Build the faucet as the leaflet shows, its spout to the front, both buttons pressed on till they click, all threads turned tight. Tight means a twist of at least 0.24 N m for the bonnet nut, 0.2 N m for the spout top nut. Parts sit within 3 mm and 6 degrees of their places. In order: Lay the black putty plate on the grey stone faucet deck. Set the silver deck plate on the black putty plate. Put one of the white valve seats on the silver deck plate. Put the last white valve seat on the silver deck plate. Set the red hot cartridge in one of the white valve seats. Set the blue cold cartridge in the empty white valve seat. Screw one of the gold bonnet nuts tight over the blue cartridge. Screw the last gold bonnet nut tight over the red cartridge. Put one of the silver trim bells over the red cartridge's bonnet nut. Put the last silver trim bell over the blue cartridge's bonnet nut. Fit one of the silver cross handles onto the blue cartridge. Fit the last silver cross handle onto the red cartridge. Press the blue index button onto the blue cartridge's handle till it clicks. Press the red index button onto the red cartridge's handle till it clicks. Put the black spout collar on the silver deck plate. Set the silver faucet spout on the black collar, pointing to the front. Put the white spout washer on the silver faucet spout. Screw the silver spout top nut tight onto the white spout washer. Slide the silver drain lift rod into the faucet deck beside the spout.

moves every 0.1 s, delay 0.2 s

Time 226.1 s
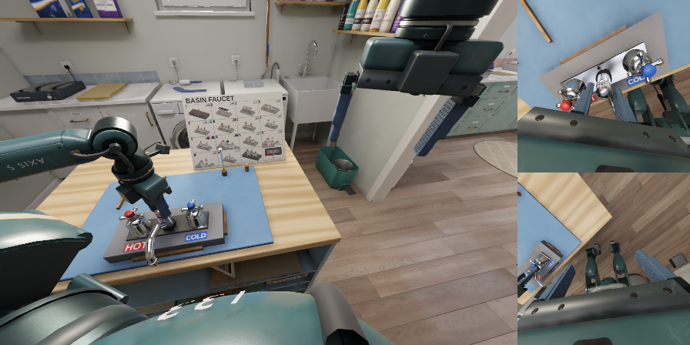C541 R547535307500600500594500467110e602495258 L437593317500600500591500458035e374538276

L500500500500448500500
L500500500500448500500
L500500500500447500500
L500500500500447500500
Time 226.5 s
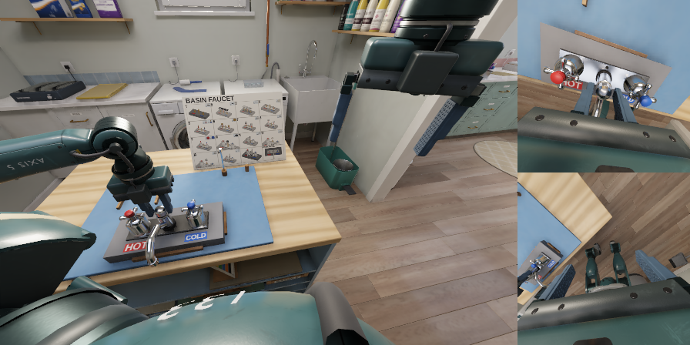C541 R547535307500600500594500467110e602495258 L437593317500600500594500533035e374538276

L500500500500448500500
L500500500500447500500
L500500500500448500500
L500500500500448500500
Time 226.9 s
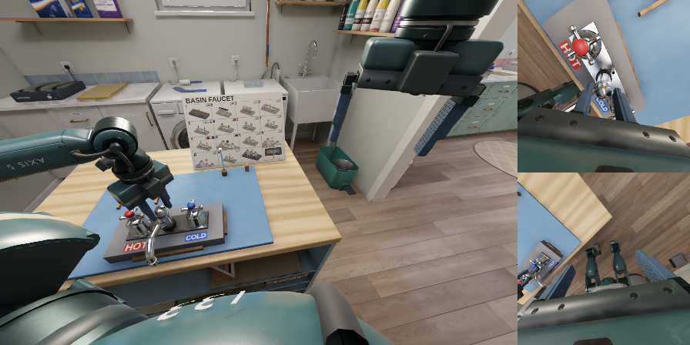C541 R547535307500600500594500467110e602495258 L437593317500600500542500591035e374537276

L500500500500447500500
L500500500500448500500
L500500500500447501500e500502501
L500500500500447501500
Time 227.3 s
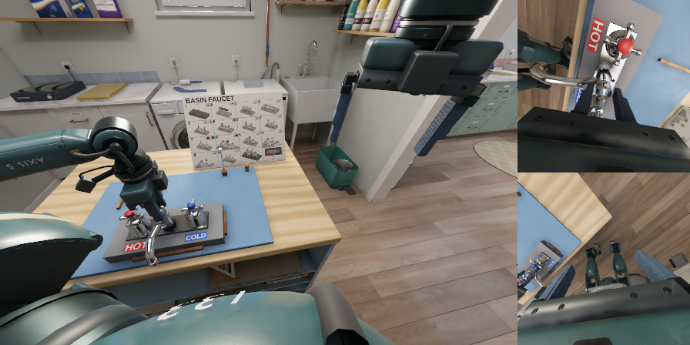C541 R547535307500600500594500467110e602495258 L437593317501600499464501593035e374537276

L500500500500448500500
L500500499500448500500
L500500500501448500500
L500500500501447500500
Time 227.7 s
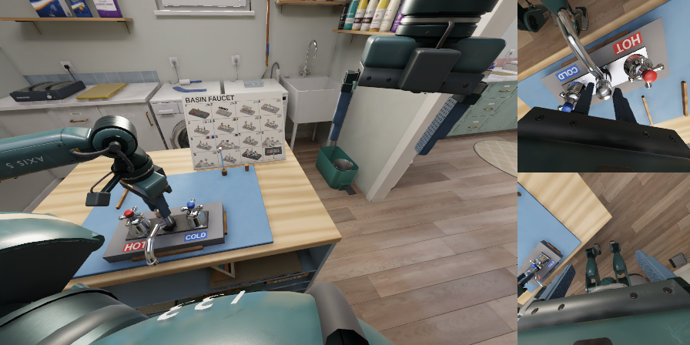C541 R547535307500600500594500467110e601495258 L437593317500600499408501539035e374537276

L500500500500448500500
L500500500499448500500
L500500500500447500500
Re501500500 L501500500500447500500e500504501
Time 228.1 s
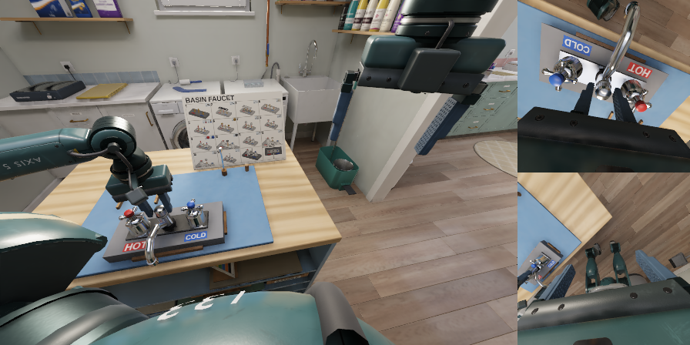C541 R547535307500600500594500467110e601495258 L437593317501600500408501462035e374536275

L500500500500454500500
L500500501500462500500
L500501499499475501486
L500500500500489500500
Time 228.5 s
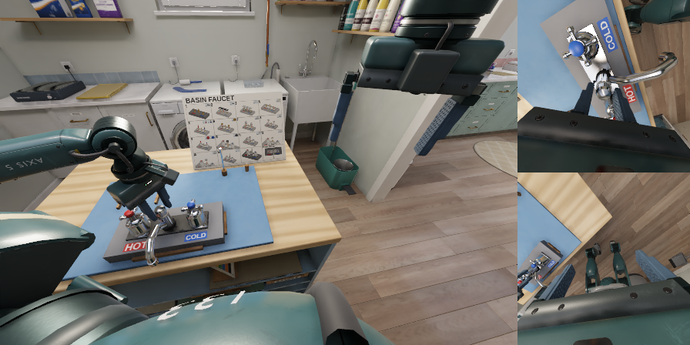C541 R547535307500600500594500467110e602495258 L438593317501600500460501408035e374538275

hold
L500500500500500500500
hold
L500500500500500500494
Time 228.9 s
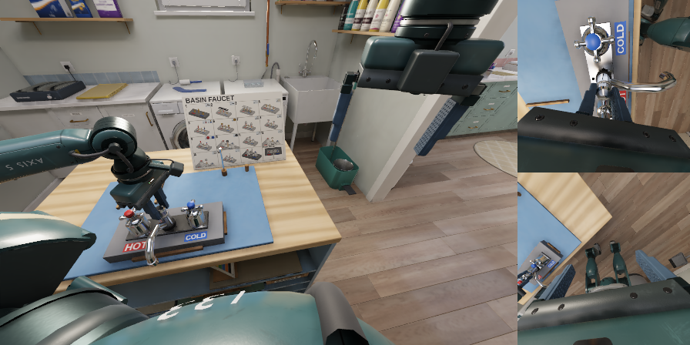C541 R547535307500600500594500467110e601495258 L437593317501600500482500402025e374537275

L500500500500507500500
L500500500500519500500
L500500500500532500500
L500500500500543500500
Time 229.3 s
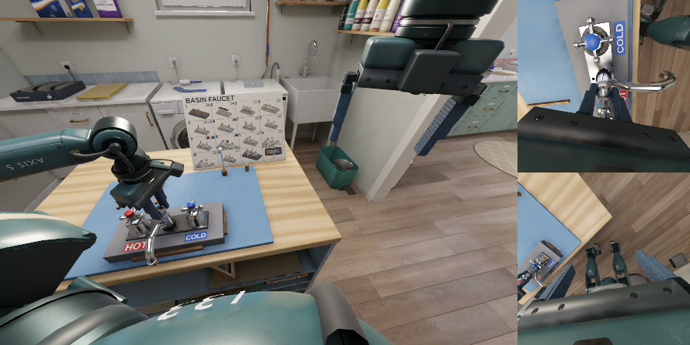C541 R547535307500600500594500467110e601495258 L438593317501600500478500402025e374537276

L500500500500550500500
L500500500500553500500
L500500500500553500500
L500500500500552500500
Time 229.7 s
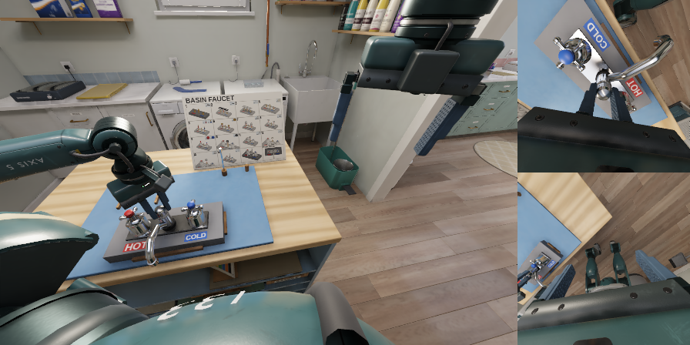C541 R547535307500600500594500467110e602495258 L438593317500600500426500433025e374537276

L500500500500552500500
L500500500500553500500
L500500500500552500500
L500500500500553500500
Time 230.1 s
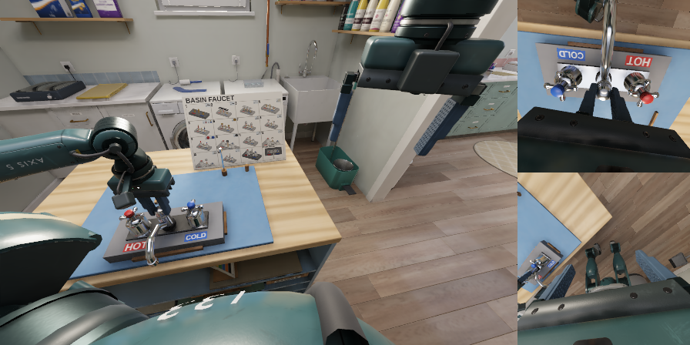C541 R547535307500600500594500467110e602495258 L438593317500600500400500506025e374537276

L500500500500553500500
L500500500500552500500
L500500500500553500500
Re500499500 L500500500500553500500e500504501
